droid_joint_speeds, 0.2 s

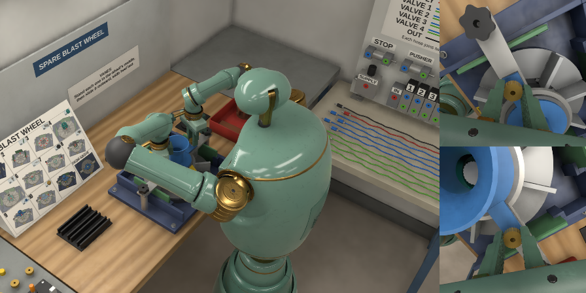R joints 80 37 -74 123 127 -128 -115, 383 -130 124, 0 0 -100, 90 -45 0, 23. L joints 120 19 -118 112 126 -76 149, 404 59 124, 0 0 -100, 69 -72 0, 24. Torso joints 335. Base. Camera -318 1110 1438, 31 -66 -69, -88 -47 5

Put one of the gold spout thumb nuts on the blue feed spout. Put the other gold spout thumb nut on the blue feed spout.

[-0.04, -0.01, 0.00, -0.02, -0.05, 0.01, -0.03, 1.00, -0.03, -0.01, -0.02, -0.01, -0.04, 0.02, 0.00, 1.00, 0.000, 0.000, 0.000, 0.00]
